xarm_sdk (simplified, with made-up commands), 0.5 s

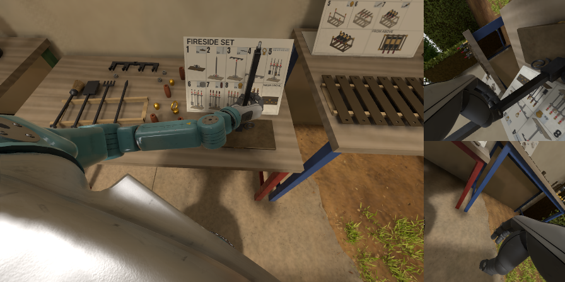R 100 -419 559, -1 0 -100, 100 -1 -1, 50, tips 15 14 125, 21 80 125, 4 79 125. L 589 168 825, 85 47 -22, -48 88 2, 9, tips 13 -34 123, 22 -59 125, 6 -59 125. Base. Head 33 59. Camera 168 36 1245, 44 28 -85, 54 -84 0
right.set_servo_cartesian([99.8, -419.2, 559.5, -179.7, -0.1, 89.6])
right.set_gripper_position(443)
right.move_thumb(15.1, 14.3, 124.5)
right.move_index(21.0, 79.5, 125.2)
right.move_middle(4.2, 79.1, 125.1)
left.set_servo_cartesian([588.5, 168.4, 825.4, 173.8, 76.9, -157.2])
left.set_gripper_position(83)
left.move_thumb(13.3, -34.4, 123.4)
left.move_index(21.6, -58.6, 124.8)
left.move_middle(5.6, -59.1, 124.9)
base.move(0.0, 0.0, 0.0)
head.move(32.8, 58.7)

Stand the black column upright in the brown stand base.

right.set_servo_cartesian([100.3, -419.2, 559.5, -179.6, -0.1, 89.6])
right.set_gripper_position(446)
right.move_thumb(15.2, 14.1, 124.5)
right.move_index(21.0, 79.9, 125.6)
right.move_middle(4.2, 79.5, 125.2)
left.set_servo_cartesian([587.7, 169.6, 786.3, 171.5, 76.4, -159.4])
left.set_gripper_position(0)
left.move_thumb(19.3, -70.4, 104.4)
left.move_index(19.4, -34.9, 112.8)
left.move_middle(5.2, -46.0, 118.1)
base.move(0.1, 0.0, 0.0)
